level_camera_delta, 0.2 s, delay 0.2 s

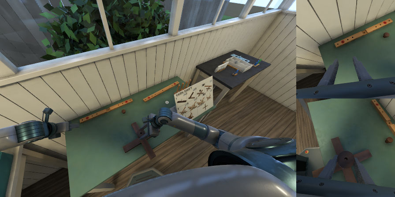R -43 692 274, -50 87 -2, -4 0 100, 55. L -474 608 285, -11 87 49, 98 0 21, 51. Base. Head -16 50. Camera 807, 0 76 65, 100 0 0

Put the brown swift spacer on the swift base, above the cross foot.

R505515502500500500490 L500500500 B500500500
